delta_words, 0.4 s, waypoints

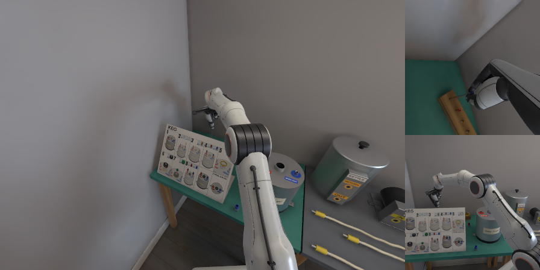R 59 595 858, 19 98 5, -21 0 98, 0, tips 22 53 176, 23 78 178, 9 62 100, -14 57 89, -30 57 80. Base. Camera 786, 0 62 79, 100 0 0

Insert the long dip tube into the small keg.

R up 4 tipright 1t500506498i501495499m500500494r500501495l500501496 B500500500
